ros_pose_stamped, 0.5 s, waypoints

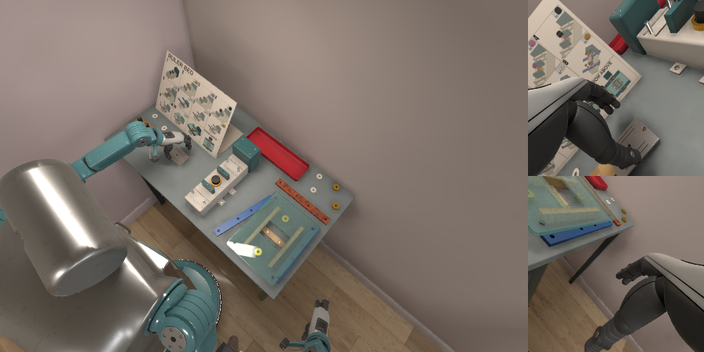R 223 -535 73, 0 0 -100, 100 0 0, 96, tips 15 -12 123, 21 106 124, 4 106 125. L 512 209 72, 0 0 -100, -93 37 0, 71, tips 15 -4 124, 24 -90 125, 6 -90 125. Base. Camera 111 -334 1120, 41 16 -90, 49 -87 7
right_pose: {position: {x: 0.2234, y: -0.5349, z: 0.0725}, orientation: {x: 0.707, y: 0.707, z: 0.000, w: 0.000}}
right_gripper: {position: 0.0960}
right_thumb: {thumb_x: 0.0150, thumb_y: -0.0120, thumb_z: 0.1231}
right_index: {index_x: 0.0212, index_y: 0.1056, index_z: 0.1243}
right_middle: {middle_x: 0.0040, middle_y: 0.1063, middle_z: 0.1253}
left_pose: {position: {x: 0.5124, y: 0.2089, z: 0.0718}, orientation: {x: 0.562, y: -0.827, z: 0.000, w: 0.001}}
left_gripper: {position: 0.0714}
left_thumb: {thumb_x: 0.0151, thumb_y: -0.0037, thumb_z: 0.1241}
left_index: {index_x: 0.0236, index_y: -0.0903, index_z: 0.1255}
left_middle: {middle_x: 0.0062, middle_y: -0.0899, middle_z: 0.1252}
base: {forward: 0.0000, left: 0.0000, turn_left: 0.000}

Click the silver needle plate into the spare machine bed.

right_pose: {position: {x: 0.2237, y: -0.5350, z: 0.0726}, orientation: {x: 0.707, y: 0.707, z: 0.000, w: 0.000}}
left_pose: {position: {x: 0.5168, y: 0.2360, z: 0.0547}, orientation: {x: 0.638, y: -0.770, z: -0.001, w: -0.001}}
left_thumb: {thumb_x: 0.0152, thumb_y: -0.0036, thumb_z: 0.1241}
left_index: {index_x: 0.0236, index_y: -0.0905, index_z: 0.1255}
left_middle: {middle_x: 0.0057, middle_y: -0.0898, middle_z: 0.1252}
base: {forward: 0.0000, left: 0.0002, turn_left: 0.000}
